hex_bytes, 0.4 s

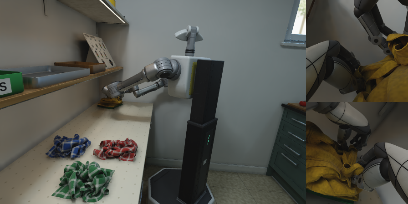R -316 446 1679, -31 93 21, -77 -38 51, 2, tips 18 48 132, 25 66 137, 6 66 135, -12 58 131. L -430 430 1703, -29 78 56, -8 56 -82, 13, tips 16 -35 134, 25 -66 135, 7 -62 135, -12 -59 132. Base. Camera 1313, 2 26 97, 100 -7 0

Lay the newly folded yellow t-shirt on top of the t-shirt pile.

800800800800800800FFF800800800800800800800800800800800800800800800800800800FFF80C7B280180083F8018008508028008437F9800800800
